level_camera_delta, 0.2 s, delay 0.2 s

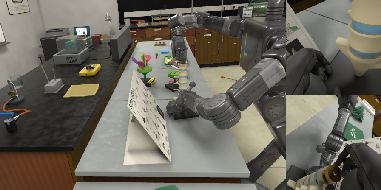R 184 347 1170, 0 100 0, 2 0 -100, 25, tips 17 19 106, 16 74 107, 7 43 74, -10 40 66, -22 40 59. L 155 620 1125, 29 87 41, 82 0 -57, 17, tips 17 -23 105, 17 -67 107, 6 -43 74, -10 -40 66, -22 -39 59. Base. Camera 638, -3 40 91, 100 7 0

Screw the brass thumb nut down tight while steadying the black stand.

R501500498499454500500t499499500m500500499r500500500l501499501 L500503499500500500504t498504501i499498502m500500500r500500500l500500501 B500500500
